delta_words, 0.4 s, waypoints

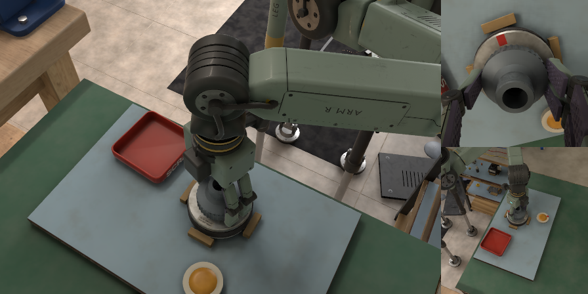R -4 579 317, 0 100 -1, 65 -1 -76, 69. Camera 652, 0 82 57, 100 1 0

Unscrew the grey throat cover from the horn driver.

R down 1 ccw 33 close 15
